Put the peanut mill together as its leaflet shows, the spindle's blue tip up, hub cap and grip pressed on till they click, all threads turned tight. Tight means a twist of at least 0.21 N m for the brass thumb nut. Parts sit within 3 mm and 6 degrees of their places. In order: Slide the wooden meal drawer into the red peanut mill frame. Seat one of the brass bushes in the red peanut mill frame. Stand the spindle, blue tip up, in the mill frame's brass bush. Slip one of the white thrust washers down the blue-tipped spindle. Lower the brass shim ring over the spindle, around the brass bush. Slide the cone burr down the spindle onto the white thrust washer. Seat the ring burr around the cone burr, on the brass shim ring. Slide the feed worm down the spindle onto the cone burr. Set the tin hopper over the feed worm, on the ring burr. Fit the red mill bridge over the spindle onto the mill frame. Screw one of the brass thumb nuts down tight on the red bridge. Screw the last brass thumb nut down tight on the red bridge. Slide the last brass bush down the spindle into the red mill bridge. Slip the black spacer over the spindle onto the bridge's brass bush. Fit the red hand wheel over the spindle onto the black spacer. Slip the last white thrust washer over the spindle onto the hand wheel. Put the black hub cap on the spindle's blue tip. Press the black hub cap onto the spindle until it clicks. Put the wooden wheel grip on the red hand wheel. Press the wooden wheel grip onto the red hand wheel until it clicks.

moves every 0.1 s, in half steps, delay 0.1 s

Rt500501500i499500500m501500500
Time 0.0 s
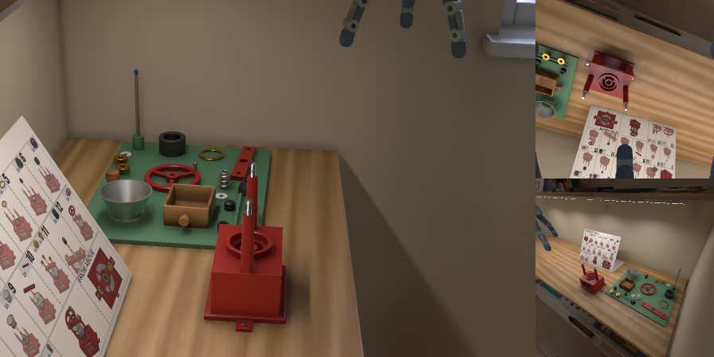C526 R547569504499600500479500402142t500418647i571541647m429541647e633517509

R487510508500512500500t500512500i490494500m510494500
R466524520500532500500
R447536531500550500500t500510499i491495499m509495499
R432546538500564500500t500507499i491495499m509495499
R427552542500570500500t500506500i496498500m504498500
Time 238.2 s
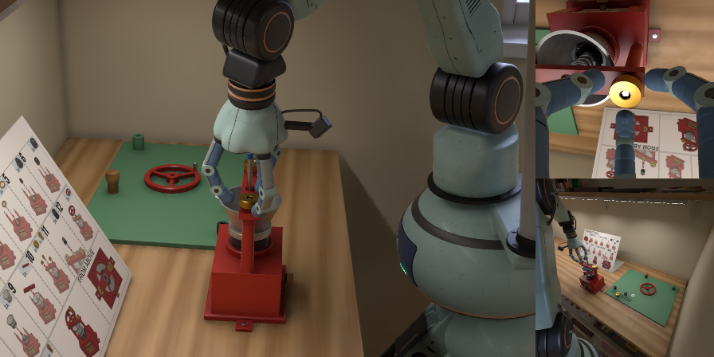C526 R497623487501599515461514409039t500472646i524514647m476514646e552530537

R500500500499390484500
R500500500500392483500
R500500500500392483500
R500500500500390483500
R500500500499392484500
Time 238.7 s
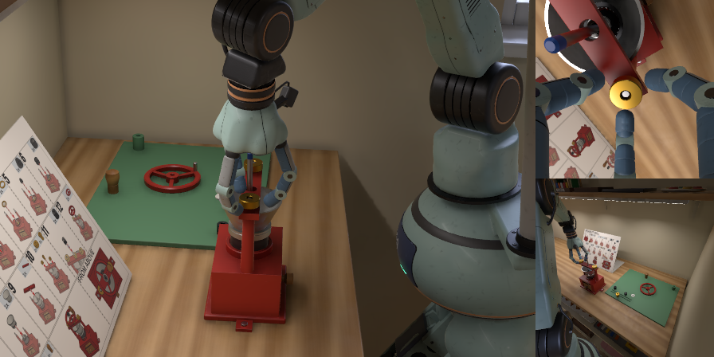C526 R497623487501599515552512415039t500472646i524514647m476514646e552530537

R500500500499390484500
R500500500499394484500
R500500500500392483500
R500500500500390483500
R500500500499392484500
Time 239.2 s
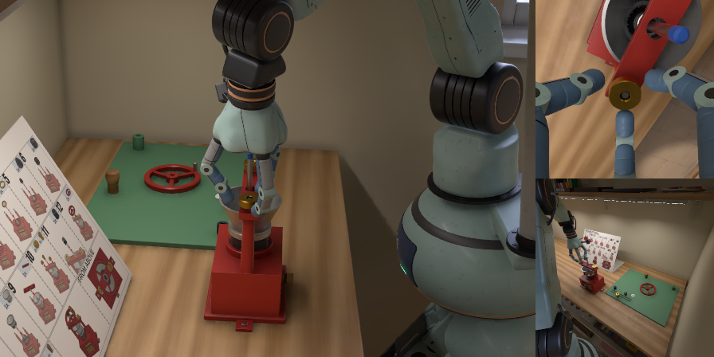C526 R497623487501599515599498512039t500472646i524514647m476514646e552530537

R500500500499400484500
R500500500500436490500
R500500500500476497500
hold
hold
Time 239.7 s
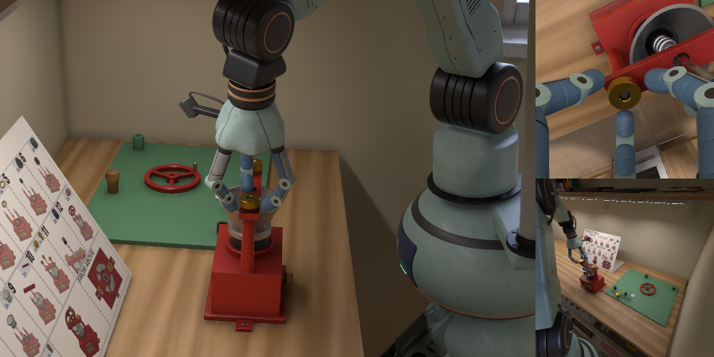C526 R497623487500599515582491557039t500472646i524514647m476514646e553529537

R500502500493504500500t500505500i495497500m504498500
R499504502487506501500
R500502503
R502502501497504500500t500504500i495497499m504498500
R501502498500506500500t500504500i495497499m503498500
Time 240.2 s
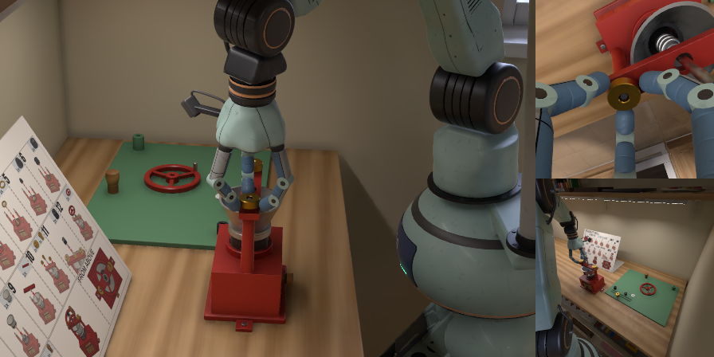C526 R497624487500600509583495555030t500477646i519511647m480512646e554528539

R500500500500512500500t500504500i496497500m504498500
R500500500499548504500t500499500i501500500m501499500
R500500500501588508500t500504498i495497497m504497498
R500500500500604510500t500508496i489495494m509493495
R498500499500606510500t500512495i486494493m512491493
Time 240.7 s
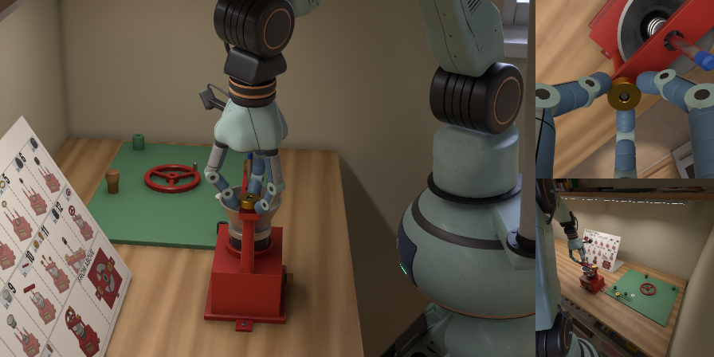C526 R497624487500600509599499511025t500479647i518509646m482511646e554528539

R500498500500608510500i486493493
R500498500500610510500
R500498500500608510500
R498498499503610509500
R498498499503610509500
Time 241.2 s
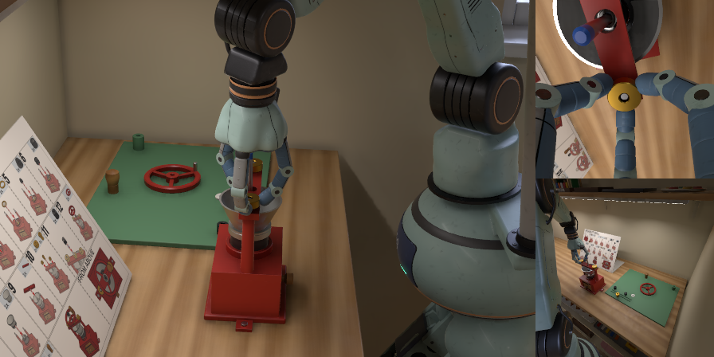C526 R497624487500600508561506421024t500480646i517509646m483511646e554528539

R497498500500610510500
R499498502499608512500
R499498502502608511500i486495494
R499498502502610511500
R499498502500608510500
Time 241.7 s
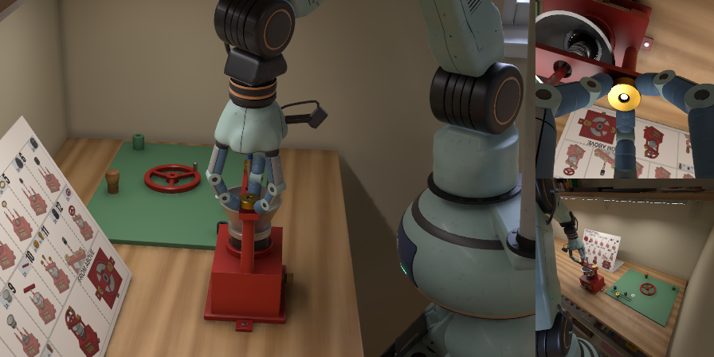C526 R497624487500600509463508408023t500480646i517509646m483511646e554528539

R499498502500608510500
R499498502502608511500
R499498502502610511500
R499498502500610510500
R498498503500610510500
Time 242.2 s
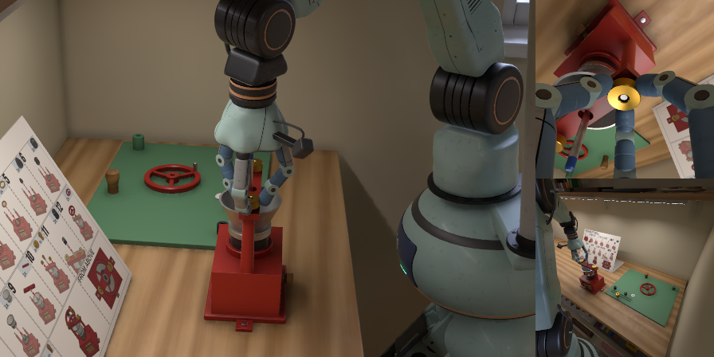C526 R497624487500600508400501494023t500480646i516510645m482510646e554528539

R499498502502610511500
R500498503503608509500
R500498503500610510500
R500498503500610510500
R500498503500610510500i488494494m512491493
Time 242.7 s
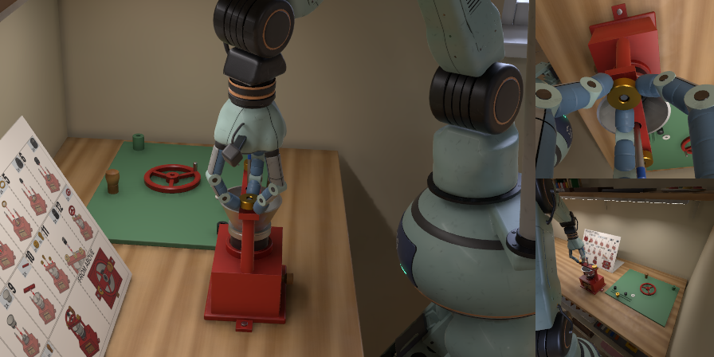C526 R497624487500600508436494577023t500480646i516510646m482510646e554528539

R500498503503608509500
R502498501503608509500
R502498501500608510500
R502498501500602510500
R502498501501564506500
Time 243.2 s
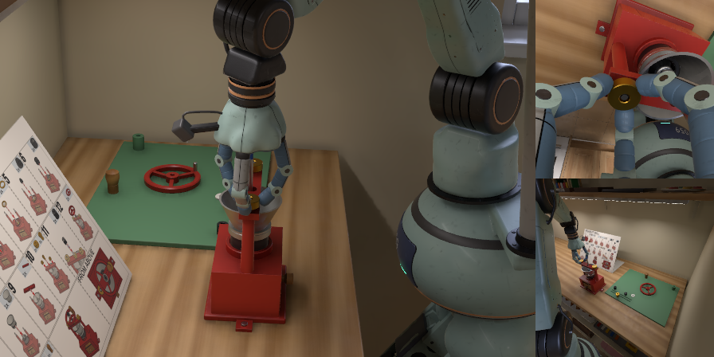C526 R497624487500600508540493591023t500480646i516510646m482510646e554528539

R500498500502524501500
Rt500509496i490494496m511493495
Rt500507497i492495497m509495496
hold
hold
R500496500507498500500t500504499i496497498m505497498
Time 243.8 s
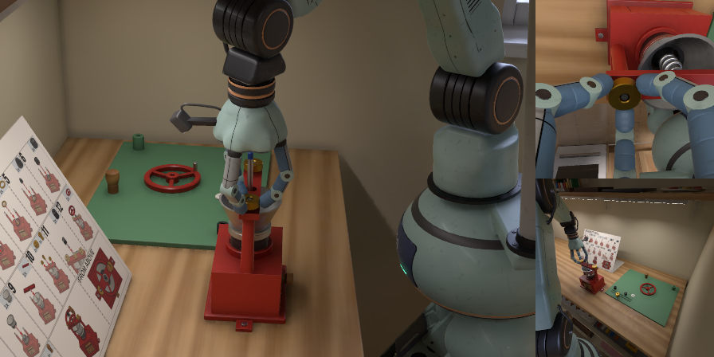C526 R497624487501600509550492586024t500480646i517510647m482510646e553528539

R501494498513490499500t500501500i500500499m500499500
R501496498509452494500t500498500i502501500m498501500
R500498500502412487500t500496500i503502500m497502500
R502500501500394483500t500494500i506503500m496504500
R500500500500392483500t500494500m496503500
